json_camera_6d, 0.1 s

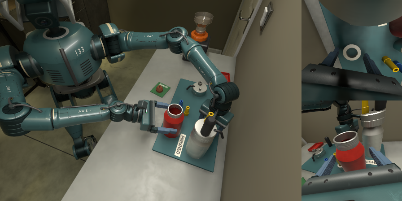R 82 69 655, 97 14 18, 1 77 -64, 100. L 243 109 710, 0 64 77, -71 -54 45, 72. Base. Camera 1502, 0 -64 -77
{"right": {"position": [0.082, 0.069, 0.655], "rotation": [0.233, -0.624, -0.746, 0.006, 0.768, -0.640], "gripper": 0.100}, "left": {"position": [0.243, 0.109, 0.710], "rotation": [-0.703, 0.547, -0.454, -0.711, -0.540, 0.451], "gripper": 0.072}, "base": [0.000, 0.000, 0.000]}

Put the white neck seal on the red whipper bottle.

{"right": {"position": [0.092, 0.070, 0.658], "rotation": [0.233, -0.623, -0.746, 0.007, 0.769, -0.640], "gripper": 0.100}, "left": {"position": [0.242, 0.112, 0.713], "rotation": [-0.703, 0.547, -0.455, -0.711, -0.539, 0.451], "gripper": 0.072}, "base": [0.000, 0.000, 0.000]}
